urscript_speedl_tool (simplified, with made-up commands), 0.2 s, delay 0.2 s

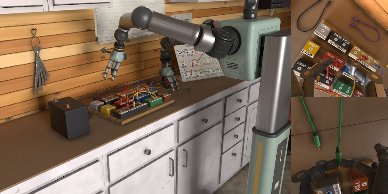R 133 601 1860, 5 99 -13, 65 -13 -75, 6, tips 0 -13 128, 23 82 143, 0 10 129, -23 81 144. L -190 427 1649, -23 94 23, 25 -17 95, 25, tips 0 22 145, 23 -102 129, 0 -20 147, -23 -103 129. Base. Camera 658, -1 33 94, 100 2 0

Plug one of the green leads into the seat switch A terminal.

right: speedl(in_tool([-0.061, 0.107, -0.108, -0.37, -0.52, 1.37]), a=5)
right: rq_move(255)
right: set_thumb([0.000, 0.015, -0.010])
right: set_index([0.000, 0.000, 0.000])
right: set_middle([0.000, -0.014, -0.012])
right: set_ring([0.000, -0.009, 0.002])
left: speedl(in_tool([-0.029, 0.076, -0.051, -0.22, 0.10, 0.09]), a=5)
left: rq_move(205)
left: set_thumb([0.000, 0.000, 0.000])
left: set_index([0.000, 0.000, 0.000])
left: set_middle([0.000, 0.000, 0.000])
left: set_ring([0.000, 0.000, 0.000])
set_base([0.000, 0.000, 0.00])
